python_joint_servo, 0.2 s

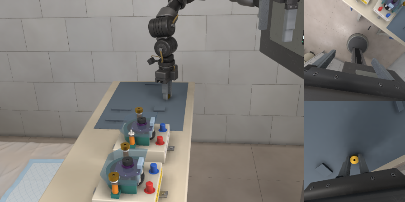R joints 92 60 -122 114 -61 -11 2, 407 -410 15, 0 0 -100, -65 -76 0, 23. L joints 143 27 -83 144 -59 51 -135, 256 142 403, 0 0 -100, 0 -100 0, 110. Torso joints 828. Base. Camera 684 932 623, -14 -90 -42, -98 18 -4
right.servo_j([1.600, 1.039, -2.138, 1.991, -1.060, -0.200, 0.030])
right.gripper.move(0.023)
left.servo_j([2.504, 0.471, -1.444, 2.512, -1.037, 0.886, -2.355])
left.gripper.move(0.110)
torso.move(0.828)
base.move(0.000, 0.000, 0.000)

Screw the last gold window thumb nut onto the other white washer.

right.servo_j([1.637, 1.002, -2.118, 2.018, -1.104, -0.174, 0.035])
right.gripper.move(0.000)
left.servo_j([2.503, 0.473, -1.445, 2.513, -1.038, 0.886, -2.357])
